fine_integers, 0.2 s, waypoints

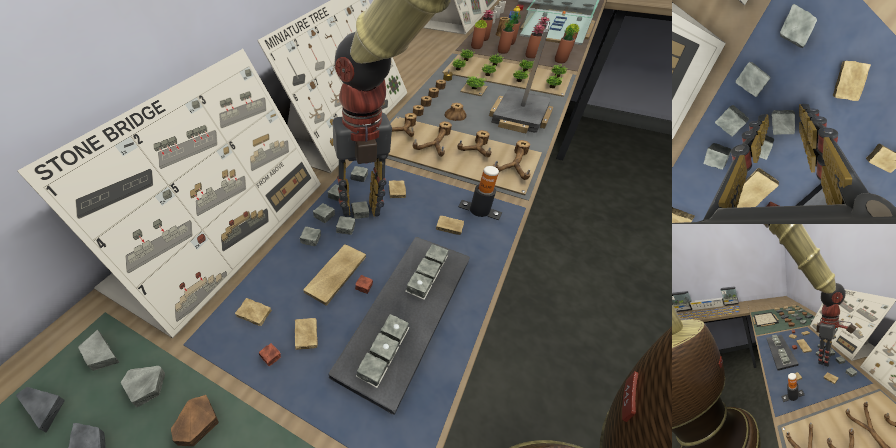R 674 -157 25, 1 0 -100, -77 -64 -1, 43. Base. Camera 397 365 545, 39 -60 -70, -86 -51 -4
67421,-15718,2461,-28435,13328,-161,4316,0,0,0

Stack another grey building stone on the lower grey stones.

67424,-15787,2505,-28319,13545,-131,2316,30,-53,7
